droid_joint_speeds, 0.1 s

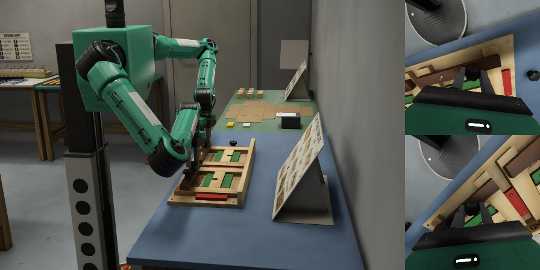R joints 44 23 -84 123 -134 101 126, 331 -22 82, 1 0 -100, 55 84 0, 34. L joints 80 58 -124 134 54 -65 -122, 333 254 83, 0 0 -100, 47 88 0, 34. Torso joints 797. Base. Camera 678 -1617 681, -18 94 -29, 98 18 -3

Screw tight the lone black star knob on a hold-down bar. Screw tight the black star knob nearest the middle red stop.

[0.00, 0.00, 0.00, 0.00, 0.00, 0.00, 0.00, 0.80, 0.00, 0.00, 0.00, 0.00, 0.00, 0.00, 0.00, 0.80, 0.000, 0.000, 0.000, 0.00]
